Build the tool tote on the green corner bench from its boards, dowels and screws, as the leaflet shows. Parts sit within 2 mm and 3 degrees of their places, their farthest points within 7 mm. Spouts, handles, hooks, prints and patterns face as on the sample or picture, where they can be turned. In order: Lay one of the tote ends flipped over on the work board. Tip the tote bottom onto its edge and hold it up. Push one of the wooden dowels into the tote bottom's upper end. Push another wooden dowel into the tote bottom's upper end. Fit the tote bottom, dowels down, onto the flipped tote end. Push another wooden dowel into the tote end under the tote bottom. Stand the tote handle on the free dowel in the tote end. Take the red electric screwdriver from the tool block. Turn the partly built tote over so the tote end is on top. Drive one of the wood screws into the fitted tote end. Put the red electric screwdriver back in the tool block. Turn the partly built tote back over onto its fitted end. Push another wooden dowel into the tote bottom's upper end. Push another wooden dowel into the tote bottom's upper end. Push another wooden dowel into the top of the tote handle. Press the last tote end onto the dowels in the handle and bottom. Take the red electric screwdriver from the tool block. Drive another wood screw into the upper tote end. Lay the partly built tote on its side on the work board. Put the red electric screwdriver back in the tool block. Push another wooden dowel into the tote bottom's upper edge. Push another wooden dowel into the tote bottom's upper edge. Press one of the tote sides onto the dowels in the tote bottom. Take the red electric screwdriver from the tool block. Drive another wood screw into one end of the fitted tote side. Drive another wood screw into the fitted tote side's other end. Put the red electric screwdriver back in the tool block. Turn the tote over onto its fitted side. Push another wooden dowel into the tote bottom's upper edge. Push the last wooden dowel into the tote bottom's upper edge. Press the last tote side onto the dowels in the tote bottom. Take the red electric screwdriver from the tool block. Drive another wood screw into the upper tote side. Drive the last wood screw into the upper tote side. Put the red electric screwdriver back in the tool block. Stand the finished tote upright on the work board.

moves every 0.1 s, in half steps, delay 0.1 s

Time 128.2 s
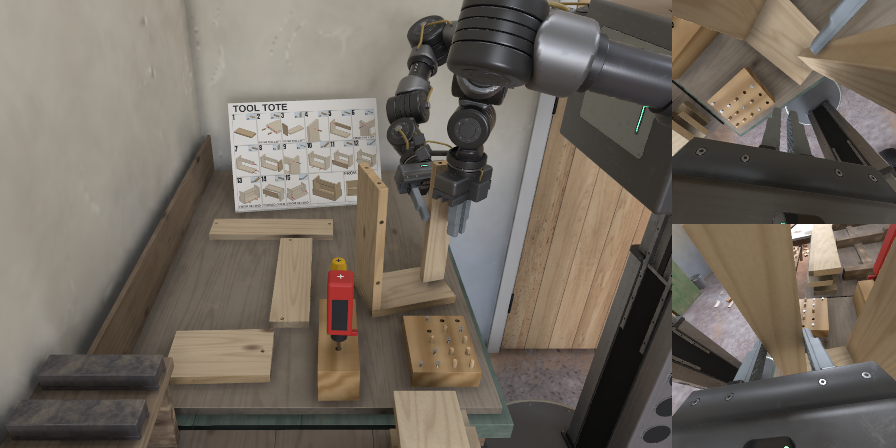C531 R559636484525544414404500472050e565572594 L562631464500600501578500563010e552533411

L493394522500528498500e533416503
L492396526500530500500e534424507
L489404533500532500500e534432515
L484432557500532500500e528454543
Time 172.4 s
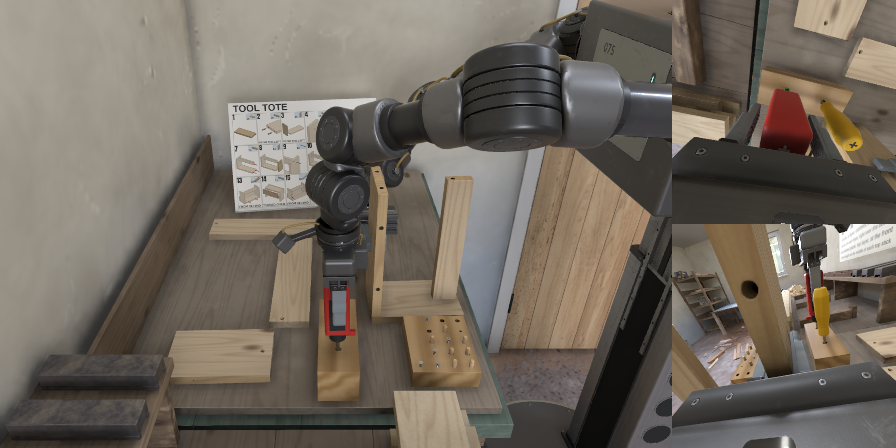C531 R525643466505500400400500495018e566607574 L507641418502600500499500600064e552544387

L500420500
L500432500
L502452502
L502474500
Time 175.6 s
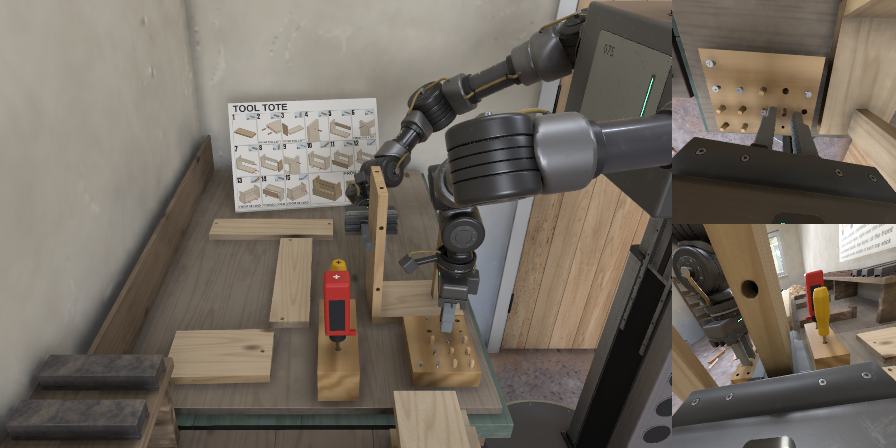C531 R525643466505500400400501495018e566607574 L557671439500600500516500599022e550564390

L500508500
hold
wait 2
L500498500500500500478
hold
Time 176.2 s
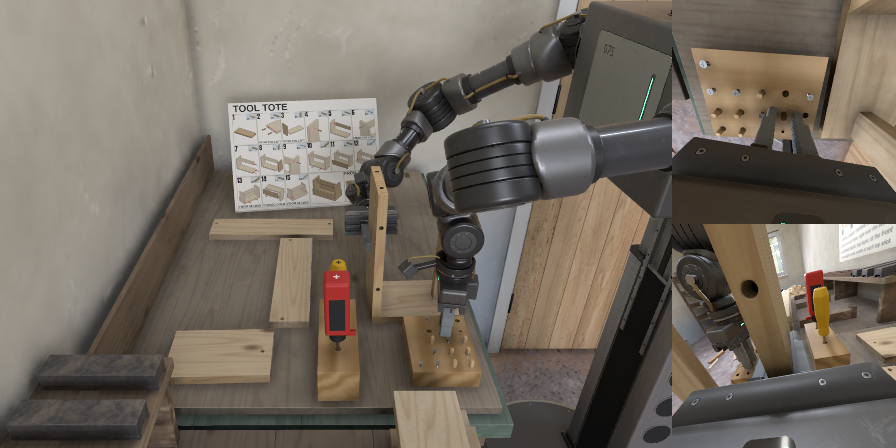C531 R525643466505500400400501495018e566607574 L557672439500600500516500599022e551566391

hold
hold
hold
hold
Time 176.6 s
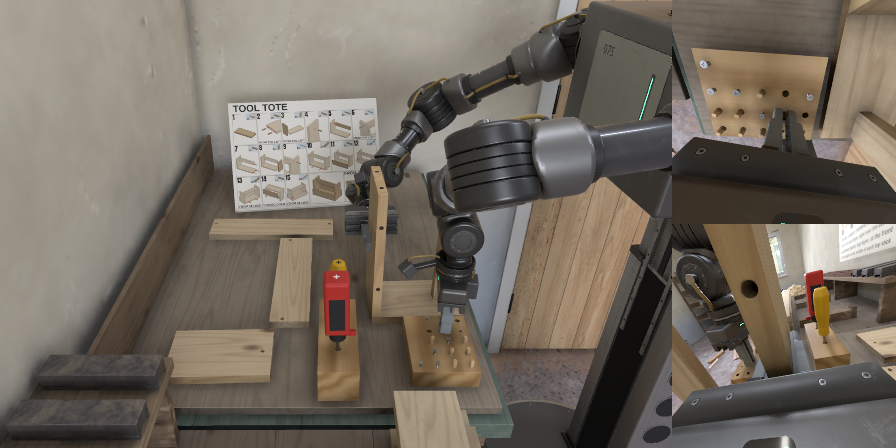C531 R525643466505500400400501495018e566607574 L557672439500600500516500599006e551566391

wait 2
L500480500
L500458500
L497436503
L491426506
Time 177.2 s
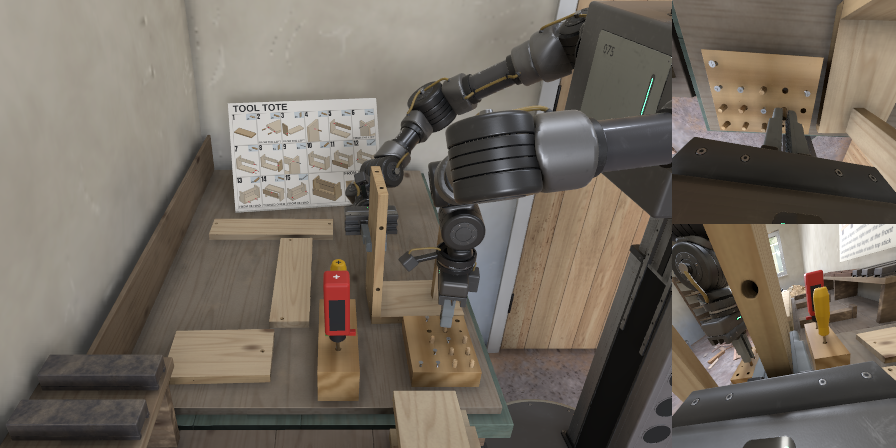C531 R525643466505500400400501495018e566607574 L557668439499600500516500599007e550563390

L478412513e500426502
L468400520e503414505
L464396524e506410509
L464398524e509418512
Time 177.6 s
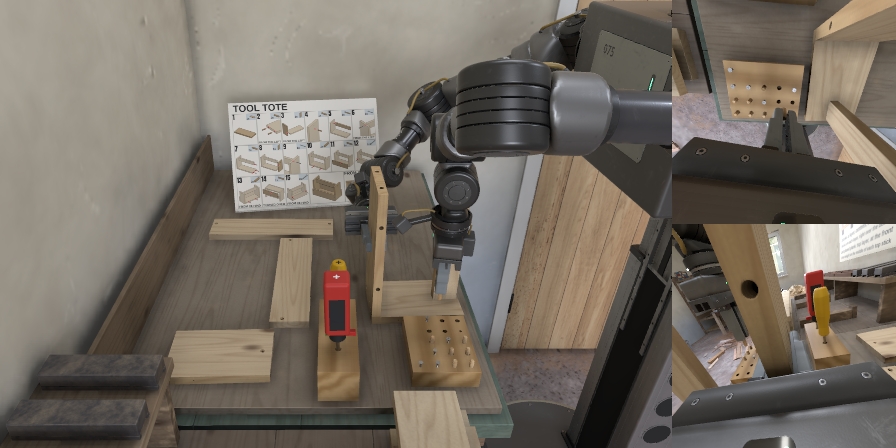C531 R525643466505500400400500495018e566607574 L552648442499600500516500599006e551549390

L463398525e512420510
L463398525e515426511
L463398525e517428513
L463396525e520430516
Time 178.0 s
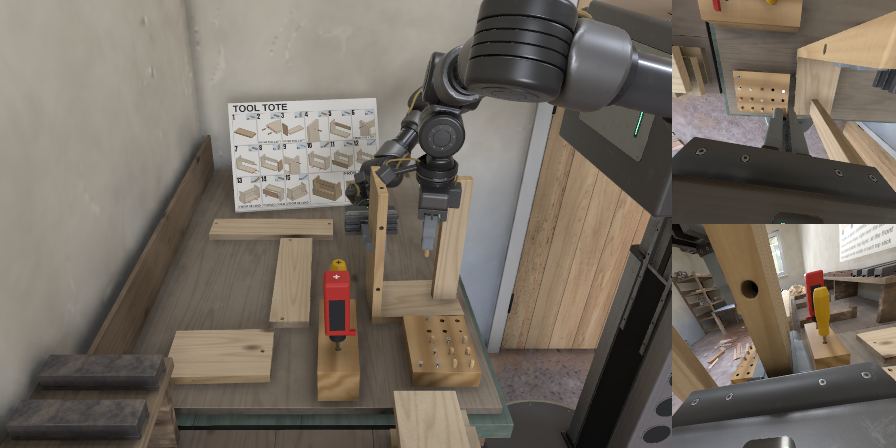C531 R525643466505500400400501495018e566607574 L545627447500600500516500599006e553533393

L464398524500500500500e522434518
L464398524e523436521
L464400522e525436527
L461402525e526440535
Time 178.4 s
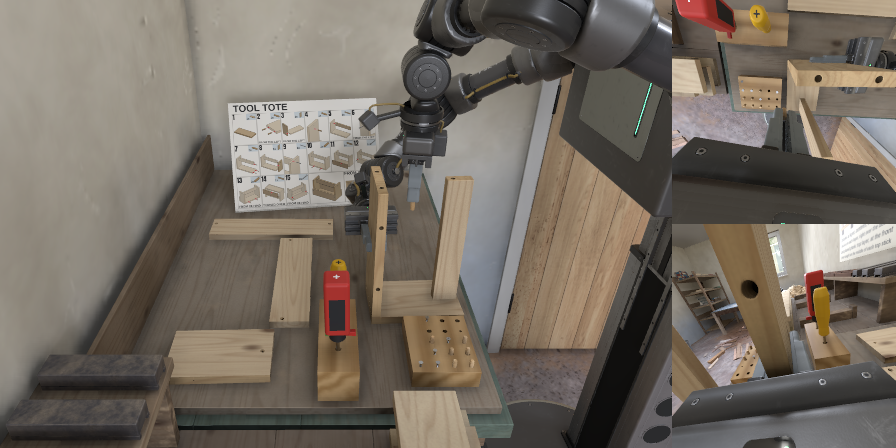C531 R525643466505500400400500495018e566607574 L538609452500600500516500599006e557519396

L452424531e526446554
L443452537e519464567
L454490531
L473518518
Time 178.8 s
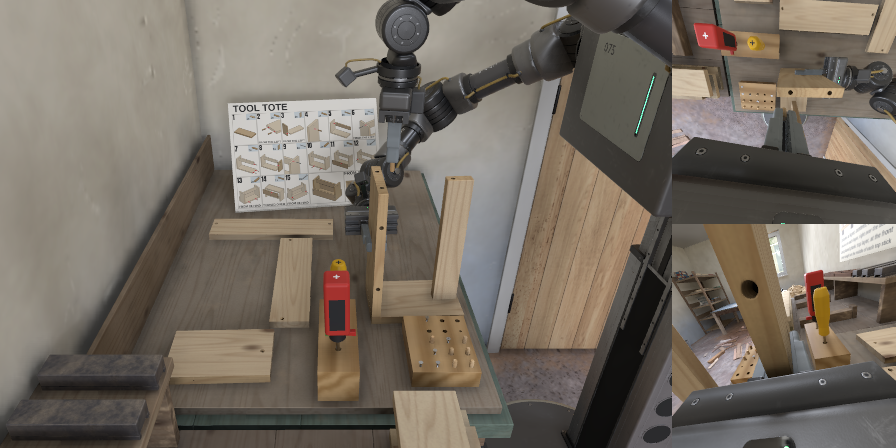C531 R525643466505500400400500495018e566607573 L528593459500600500516500599006e562508407

L493522504
L500510498
hold
hold
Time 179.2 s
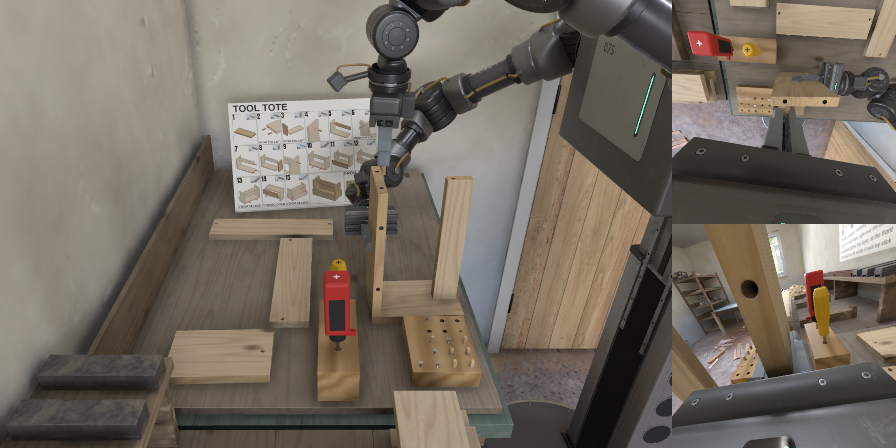C531 R525643466505500400400501495018e566607574 L526596460500600500516500599006e561510410

hold
L498516502
L497532503
L498536502
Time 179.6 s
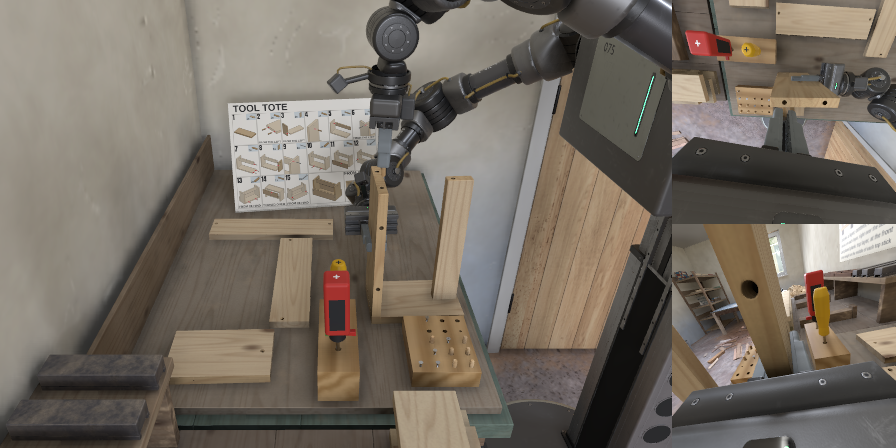C531 R525643466505500400400500495018e566607573 L526598460500600500516500599006e561511410

L498530502
L500524502
L502518500
L500510500
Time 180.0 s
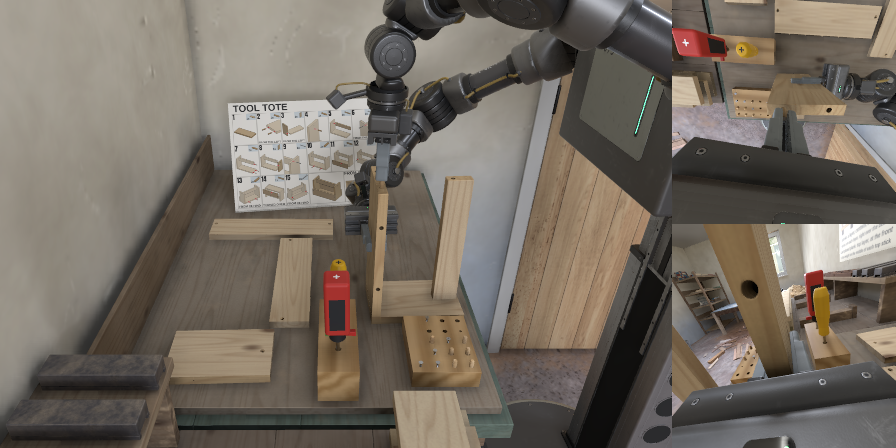C531 R525643466505500400400501495018e566607574 L525604461500600500516500599006e559515411

hold
L500502500500500498500
hold
L500500500
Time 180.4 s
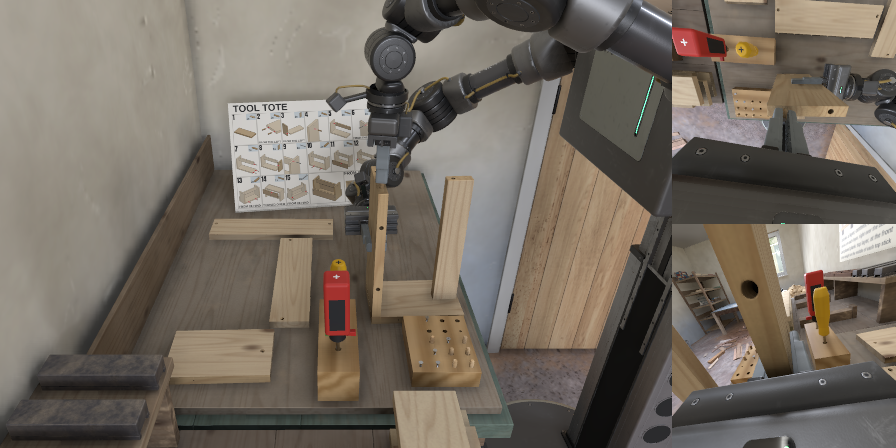C531 R525643466505500400400500495018e566607574 L525604461500600500516500599006e558516411

hold
L500500500500500500514
hold
L500500500
